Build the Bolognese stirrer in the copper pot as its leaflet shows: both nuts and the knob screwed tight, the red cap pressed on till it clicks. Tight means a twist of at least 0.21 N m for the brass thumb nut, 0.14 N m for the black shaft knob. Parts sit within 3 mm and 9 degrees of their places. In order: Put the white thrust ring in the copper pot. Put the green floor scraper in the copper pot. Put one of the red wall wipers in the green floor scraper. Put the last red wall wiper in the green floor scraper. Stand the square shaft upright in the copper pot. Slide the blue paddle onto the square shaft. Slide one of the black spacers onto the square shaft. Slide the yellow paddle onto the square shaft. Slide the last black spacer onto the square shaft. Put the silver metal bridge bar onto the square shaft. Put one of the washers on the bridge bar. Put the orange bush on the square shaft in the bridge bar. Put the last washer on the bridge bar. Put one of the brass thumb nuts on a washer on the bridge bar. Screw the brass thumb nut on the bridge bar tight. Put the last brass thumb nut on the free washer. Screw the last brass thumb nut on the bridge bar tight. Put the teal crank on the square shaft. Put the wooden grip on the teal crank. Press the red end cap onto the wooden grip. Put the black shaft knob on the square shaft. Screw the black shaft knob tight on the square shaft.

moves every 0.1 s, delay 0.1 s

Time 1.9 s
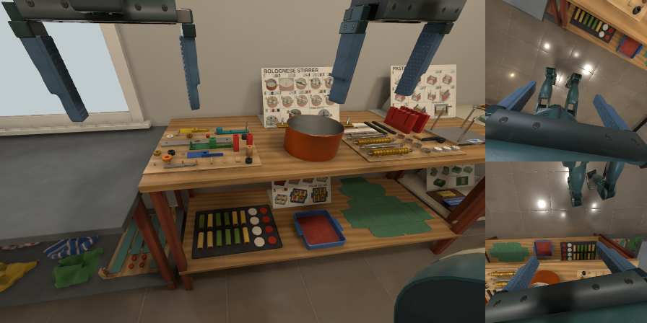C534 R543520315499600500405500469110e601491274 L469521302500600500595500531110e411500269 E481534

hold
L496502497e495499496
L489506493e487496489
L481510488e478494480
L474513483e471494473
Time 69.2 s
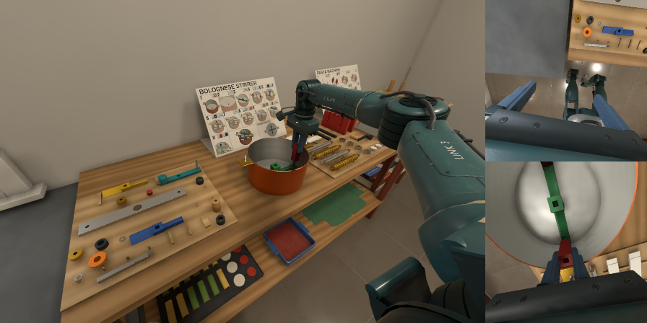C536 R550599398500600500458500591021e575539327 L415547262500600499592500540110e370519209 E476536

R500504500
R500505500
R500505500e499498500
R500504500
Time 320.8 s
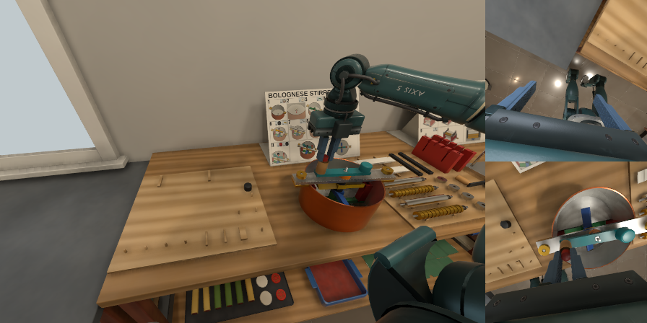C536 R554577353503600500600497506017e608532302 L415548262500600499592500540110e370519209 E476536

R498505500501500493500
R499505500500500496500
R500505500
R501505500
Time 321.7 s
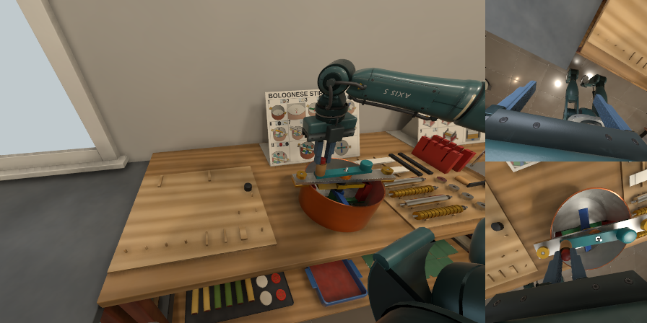C536 R553579353511599501599489506017e606530305 L415548262500600499592500540110e370520209 E476536

R503496500499500507500
R504494500499500511515
R502495500500500508510
hold
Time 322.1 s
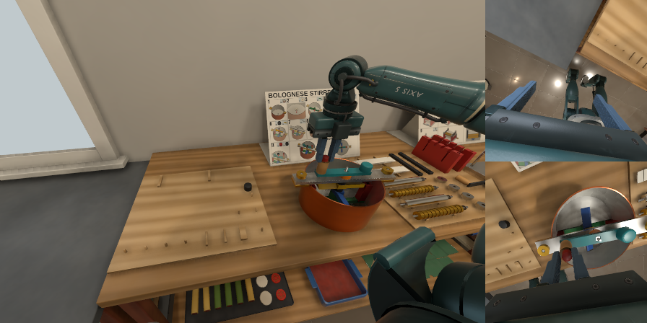C536 R555577353501600500600499506026e608532303 L415548262500600499592500540110e370519209 E476536

hold
hold
hold
R500491500
R498482500
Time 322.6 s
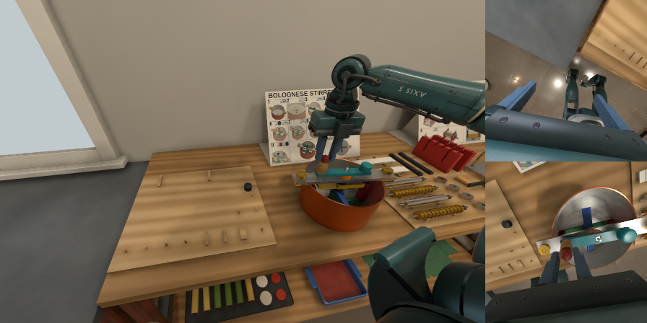C536 R554577353500600500600500506027e609532302 L415548262500600499592500540110e370519209 E476536

R488477501
R477477503
R467481504e478477516
R462488504
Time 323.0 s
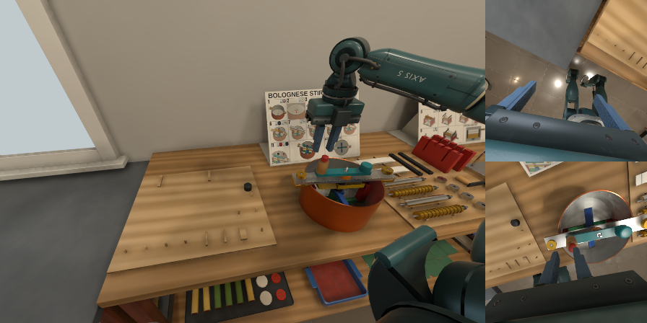C536 R550568354500600500600500506027e605528305 L415548262500600499592500540110e370519209 E476536

R464494503
R470498502
R479501502
R486503502
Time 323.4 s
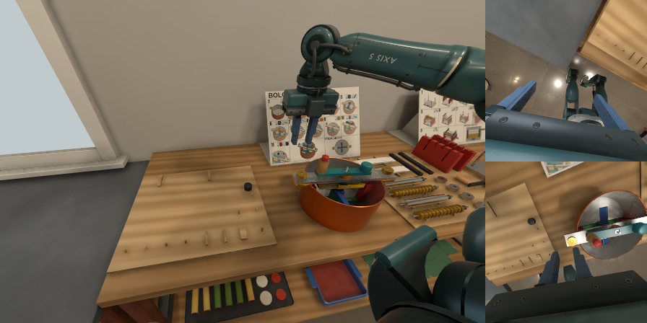C536 R535565355500600500600500506027e596520311 L415548262500600499592500540110e370519209 E476536

R493503501
hold
hold
B500500499
B500498490
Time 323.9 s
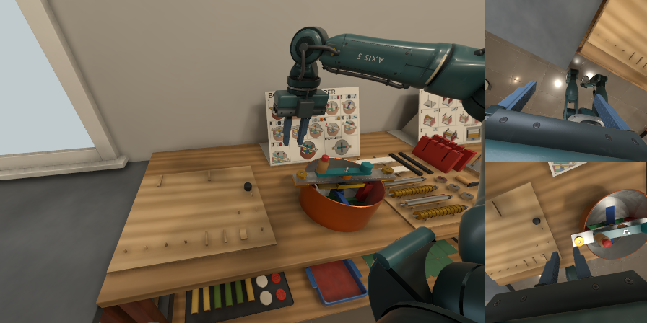C536 R531565355500600500600500506027e593520313 L415548262500600499592500540110e370519209 E476536

B499495473
R501501500 B499492455
B498490443
B498490439
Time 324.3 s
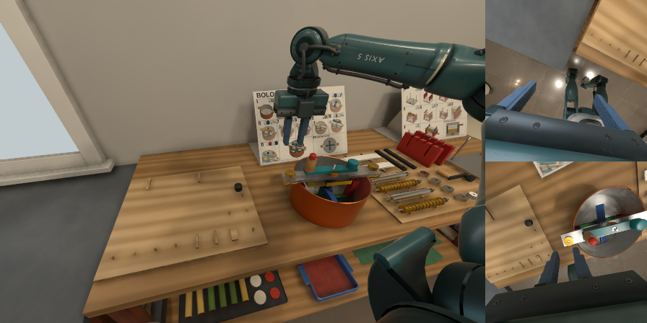C536 R531565355500600500600500506027e596520311 L415548262500600499592500540110e370519211 E476536

B498490443
B499492455
B499495473
hold
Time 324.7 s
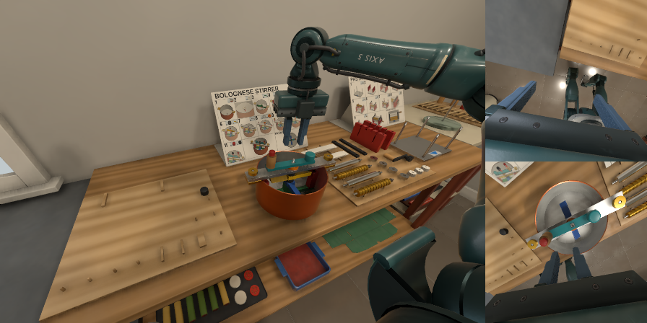C536 R531566355500600500600500506027e593520313 L415547262500600499592501540110e370519209 E476536

hold
hold
hold
hold
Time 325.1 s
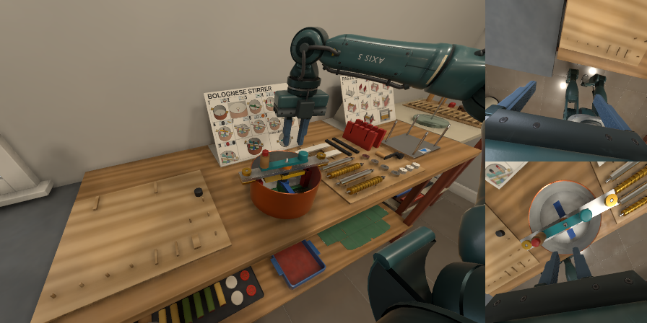C536 R531565355500600500600500507027e593520313 L415548262500600499592500540110e370519209 E476536

hold
hold
R497492500500497500500
R492485501500494500500
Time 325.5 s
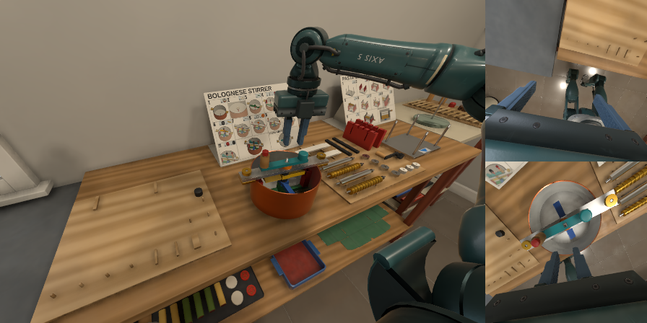C536 R531565355500600500600500507027e593520313 L415548262500600499592500540110e370519209 E476536

R479487502500488500500
R466496503500481500500
R455510504500472500500
R450520505500465500513
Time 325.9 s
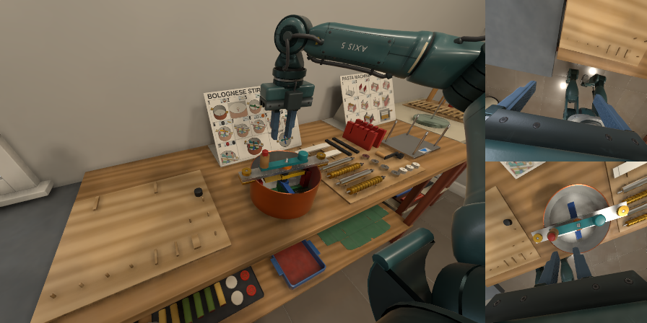C536 R521562356500600500596500528027e586517316 L415548262500600499592500540110e370519209 E476536

R449527505500459500500
R450529505500456500500e459507517
R452532505500454501500e459509515
R454533505500453501500
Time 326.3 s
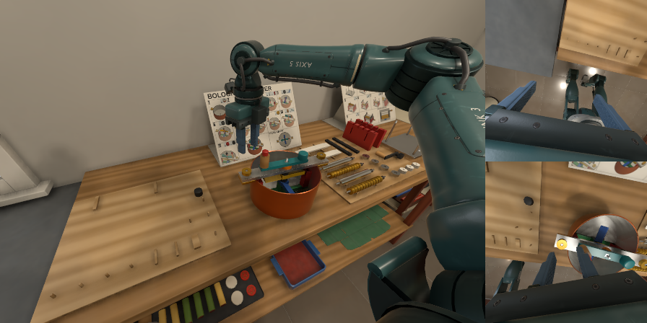C536 R502571358501600500569500572040e569518325 L415548262500600499592500540110e370519209 E476536

R455534505500453500500
R456535505500454500500
R456537505500456501500
R458538505500458501500
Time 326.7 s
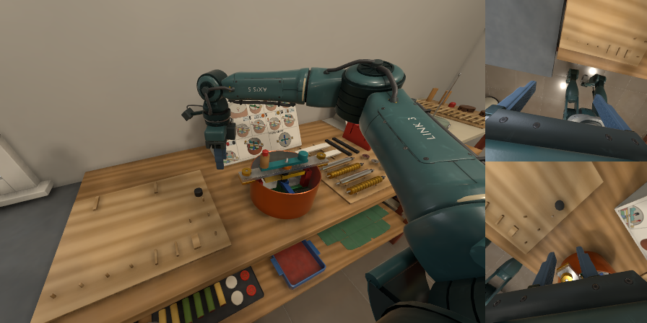C536 R481587360501600500501500600040e551525330 L415548262500600499592500540110e370519209 E476536

R462536504500465500500
R468532503501472500500
R475528503501479501500
R481524503500485501500
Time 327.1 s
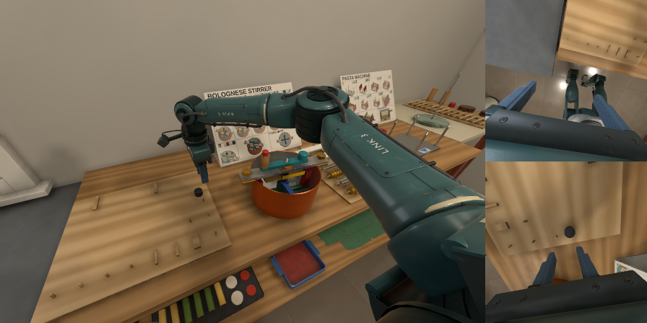C536 R465602361500600500454500589040e535535330 L415548262500600499592500540110e370519209 E476536

R488519503500492500500
R493514501501496500500
R497508500
hold
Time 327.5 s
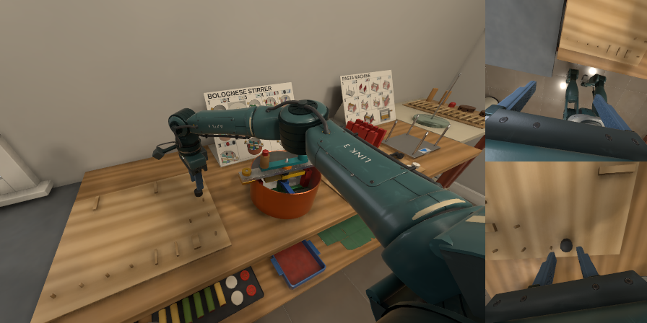C536 R461609362500600500444500583040e527541329 L415548262500600499592500540110e370519209 E476536

hold
hold
R500506501
R500513502
R499518501
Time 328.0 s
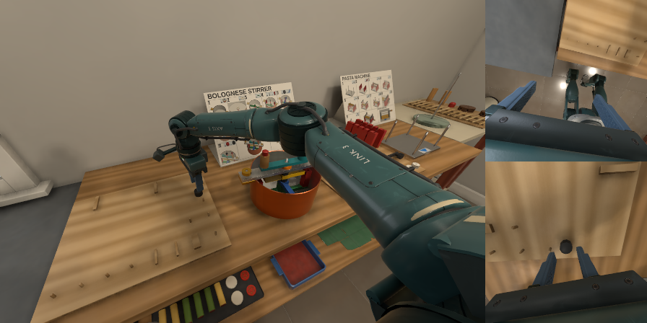C536 R461611362500600500445500583040e527542329 L415548262500600499592500540110e370519209 E476536

R499518500
R500516500
R500511500
R500506500
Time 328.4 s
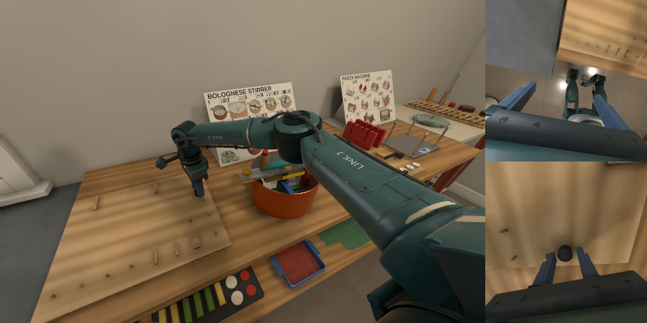C536 R460618362500600500445500583040e526546329 L415548262500600499592500540110e370519209 E476536

hold
hold
R500500500500500500477
hold
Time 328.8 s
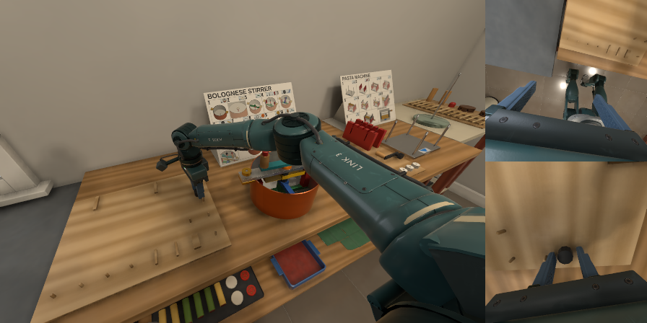C536 R460619362500600500445500583039e526547329 L415548262500600499592500540110e370519209 E476536

hold
hold
hold
hold
R501490500499499500500
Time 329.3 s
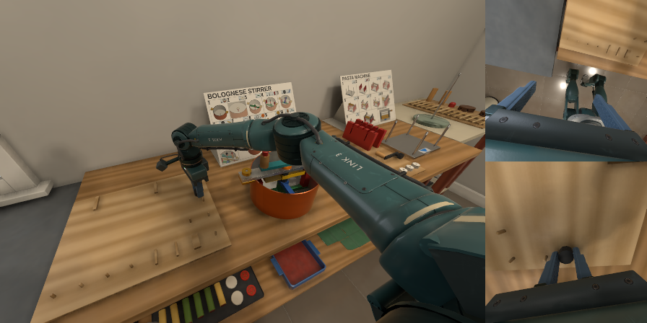C536 R460619362500600500445500583027e526547329 L415548262500600499592500540110e370519209 E476536

R502480500499497500500
R506468501500492500500
R512461500500487500500 L501500501500500500460
R521454501500481500500e526471504 L507503507499498499460
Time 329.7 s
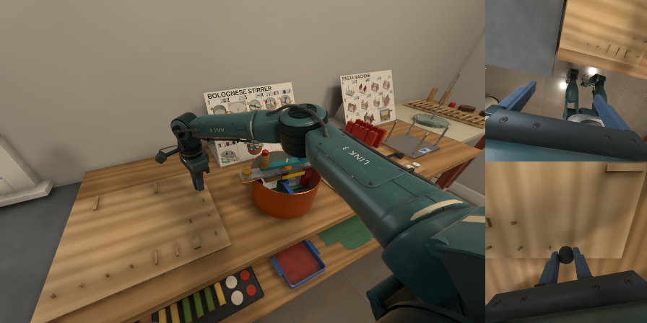C536 R462609362500600500438500578027e528543329 L415548262500600499592500540109e370519209 E476536

R530451501499476500500 L514506514497496499460
R538452502499472500500 L522509522495493498460
R543455502499469500500 L528512529493490496460
R547459502499466500500 L536515535490486493468e514487548
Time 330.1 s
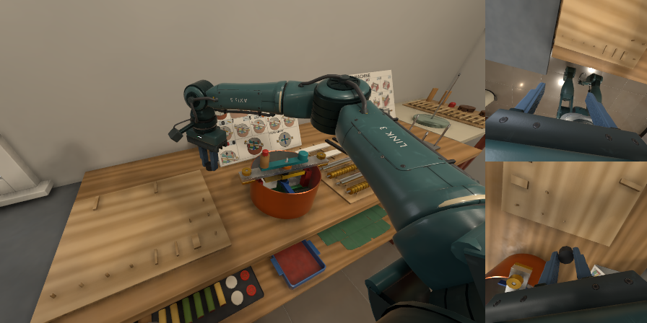C536 R475589363499600501414499551027e541531331 L422550269502600494588501547073e371516216 E476536

R550462503499465499500 L541516539487482491500e518489552
R553466503499465499500 L545517542486478488500e520496552
R555471503499465499500 L546517544486476486500e520505550
R557477503499467500500 L547516545486474483500e518512544
